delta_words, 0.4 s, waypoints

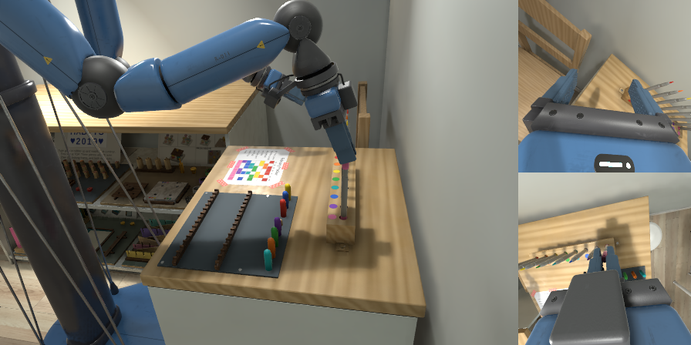R 126 292 581, 33 94 -8, -23 0 -97, 11. L 98 323 986, 84 54 -1, 18 -29 -94, 94. Base. Camera 1273, -4 48 88, 100 9 0

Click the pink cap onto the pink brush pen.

R down 6 close 11 L right 0 B500500500
